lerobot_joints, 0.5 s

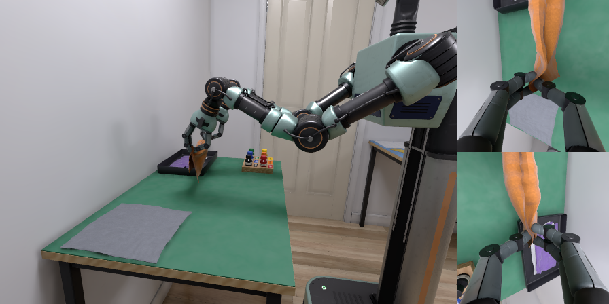R joints 46 -14 73 -5 -93 5, 708 -101 181, 43 13 -89, 90 -1 44, 0, tips 0 -11 143, 12 5 145, -12 6 145. L joints 47 -15 71 -6 -92 5, 710 94 179, 43 -14 -89, -90 0 -43, 0, tips 0 10 143, 12 -2 146, -12 -3 143. Torso joints 669. Base. Camera 440 922 386, 16 -96 -24, -99 -17 2
{"right_j1.pos": 45.8, "right_j2.pos": -13.6, "right_j3.pos": 73.3, "right_j4.pos": -5.0, "right_j5.pos": -92.8, "right_j6.pos": 4.7, "right_grip.pos": 0, "right_thumb_x.pos": 0.0, "right_thumb_y.pos": -10.7, "right_thumb_z.pos": 142.7, "right_index_x.pos": 11.5, "right_index_y.pos": 5.4, "right_index_z.pos": 144.7, "right_middle_x.pos": -11.5, "right_middle_y.pos": 5.9, "right_middle_z.pos": 144.7, "left_j1.pos": 46.6, "left_j2.pos": -14.6, "left_j3.pos": 71.3, "left_j4.pos": -5.9, "left_j5.pos": -92.0, "left_j6.pos": 4.6, "left_grip.pos": 0, "left_thumb_x.pos": 0.0, "left_thumb_y.pos": 10.3, "left_thumb_z.pos": 143.1, "left_index_x.pos": 11.5, "left_index_y.pos": -1.7, "left_index_z.pos": 146.0, "left_middle_x.pos": -11.5, "left_middle_y.pos": -3.2, "left_middle_z.pos": 143.0, "t1.pos": 668.6, "forward.pos": 0.0, "left.pos": 0.0, "turn_left.pos": 0.0}

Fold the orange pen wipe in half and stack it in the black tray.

{"right_j1.pos": 45.8, "right_j2.pos": -13.6, "right_j3.pos": 73.3, "right_j4.pos": -5.0, "right_j5.pos": -92.7, "right_j6.pos": 4.7, "right_grip.pos": 0, "right_thumb_x.pos": 0.0, "right_thumb_y.pos": 7.0, "right_thumb_z.pos": 133.0, "right_index_x.pos": 11.5, "right_index_y.pos": -8.6, "right_index_z.pos": 137.5, "right_middle_x.pos": -11.5, "right_middle_y.pos": -8.2, "right_middle_z.pos": 137.2, "left_j1.pos": 46.6, "left_j2.pos": -14.6, "left_j3.pos": 71.3, "left_j4.pos": -5.8, "left_j5.pos": -92.0, "left_j6.pos": 4.6, "left_grip.pos": 0, "left_thumb_x.pos": 0.0, "left_thumb_y.pos": -8.4, "left_thumb_z.pos": 133.2, "left_index_x.pos": 11.5, "left_index_y.pos": 17.9, "left_index_z.pos": 135.7, "left_middle_x.pos": -11.5, "left_middle_y.pos": 6.3, "left_middle_z.pos": 137.8, "t1.pos": 668.6, "forward.pos": 48.9, "left.pos": -138.0, "turn_left.pos": -0.1}
